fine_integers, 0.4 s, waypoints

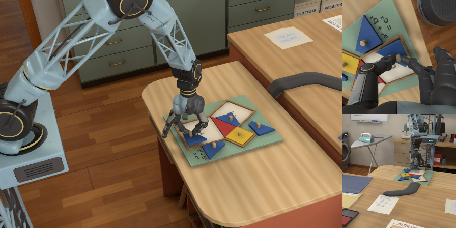R 642 83 853, 0 1 -100, -85 53 1, 7, tips 0 -18 175, 30 95 177, 0 13 177, -30 95 177. Camera 204 -1175 1945, 22 77 -60, 94 -33 -7
64207,8284,85256,15228,-27472,-98,745,0,-1778,17474,3034,9469,17652,0,1297,17655,-3035,9469,17652

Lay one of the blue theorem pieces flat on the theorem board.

64210,8476,83988,15561,-27206,-267,0,0,-118,16734,3034,9431,17668,0,-1207,16427,-3034,9431,17669
